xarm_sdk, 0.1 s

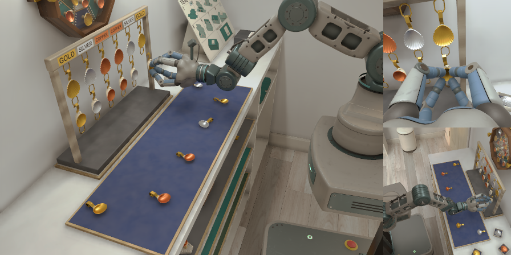R 693 -229 147, 99 -12 -1, -8 -61 -79, 15, tips 0 -17 154, 19 0 155, 0 17 155, -18 0 156. Base. Camera 287 772 631, 22 -79 -57, -97 -26 -2
arm.set_servo_cartesian([692.6, -228.7, 147.0, -90.9, -38.2, -96.1])
arm.set_gripper_position(82)
arm.move_thumb(0.0, -17.2, 154.4)
arm.move_index(18.9, 0.0, 155.3)
arm.move_middle(0.0, 17.2, 154.6)
arm.move_ring(-18.5, 0.0, 155.6)
base.move(0.0, 0.0, 0.0)

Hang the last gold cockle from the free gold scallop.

arm.set_servo_cartesian([695.2, -230.6, 147.4, -90.5, -37.3, -96.1])
arm.set_gripper_position(64)
arm.move_thumb(0.0, -18.2, 154.4)
arm.move_index(13.9, 0.0, 152.3)
arm.move_middle(0.0, 14.2, 152.6)
arm.move_ring(-12.5, 0.0, 152.6)
